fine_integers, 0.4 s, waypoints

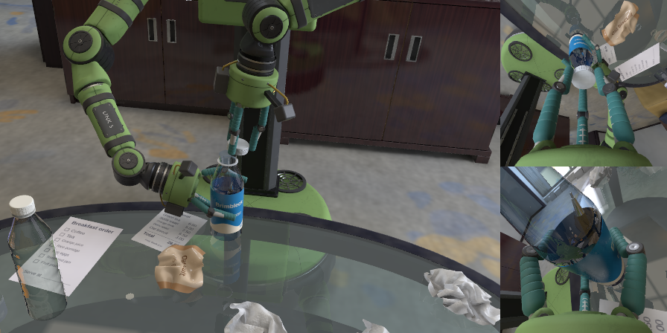R 443 5 72, 1 97 -26, 100 -1 0, 85. L 469 8 229, 0 -15 -99, 94 -32 5, 38. Camera 1234 90 666, -84 -6 -54, -11 99 5
44258,503,7212,-14096,-13900,-10830,8487,46860,779,22936,24586,17502,-1330,3808

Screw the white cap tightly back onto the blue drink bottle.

44273,504,7209,-14090,-13891,-10845,7908,45532,-636,21943,23368,18850,-1678,3099
